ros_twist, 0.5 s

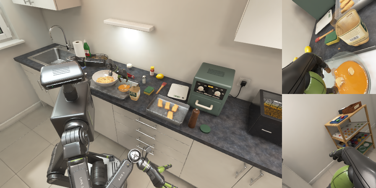R 486 -419 110, 90 -4 -43, -4 -100 0, 96, tips 15 -12 123, 21 106 124, 4 106 126, -13 107 121, -27 101 104. L 347 491 101, 5 20 -98, -98 20 -1, 23, tips 15 -20 124, 15 -73 126, 6 -43 74, -10 -40 66, -22 -39 59. Base. Camera 255 -701 911, 16 76 -63, 98 -21 1

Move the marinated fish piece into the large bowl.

right_twist: {linear: {x: 0.000, y: 0.000, z: 0.000}, angular: {x: 0.00, y: 0.00, z: 0.00}}
right_gripper: {position: 0.096}
right_thumb: {thumb_x: 0.000, thumb_y: 0.000, thumb_z: 0.000}
right_index: {index_x: 0.000, index_y: 0.000, index_z: 0.000}
right_middle: {middle_x: 0.000, middle_y: 0.000, middle_z: 0.000}
right_ring: {ring_x: 0.000, ring_y: 0.000, ring_z: 0.000}
right_little: {little_x: 0.000, little_y: 0.000, little_z: 0.000}
left_twist: {linear: {x: 0.009, y: 0.001, z: -0.042}, angular: {x: 0.06, y: -0.25, z: 0.12}}
left_gripper: {position: 0.023}
left_thumb: {thumb_x: 0.000, thumb_y: 0.000, thumb_z: 0.000}
left_index: {index_x: 0.000, index_y: 0.000, index_z: 0.000}
left_middle: {middle_x: 0.000, middle_y: 0.000, middle_z: 0.000}
left_ring: {ring_x: 0.000, ring_y: 0.000, ring_z: 0.000}
left_little: {little_x: 0.000, little_y: 0.000, little_z: 0.000}
cmd_vel: {linear: {x: 0.000, y: 0.000}, angular: {z: 0.000}}
